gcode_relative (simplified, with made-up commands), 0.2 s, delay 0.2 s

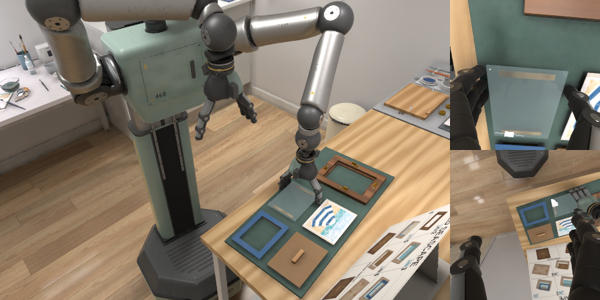R 410 3 400, 0 0 -100, 0 100 0, 126, tips 0 -75 145, 23 74 147, 0 74 147, -23 74 147. L 445 266 24, -2 0 -100, 97 25 -2, 115, tips 0 68 144, 23 -65 147, 0 -65 147, -23 -65 147. Base. Camera 1035 -365 904, -67 39 -63, 54 84 -6

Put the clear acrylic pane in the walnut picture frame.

T2 G91 G1 X0.0 Y0.0 Z0.0 A0.0 B0.0 C0.0 S93.6
T2 M100 (index) 0.0 2.8 0.1
T2 M100 (middle) 0.0 4.5 0.0
T2 M100 (ring) 0.0 3.0 -0.1
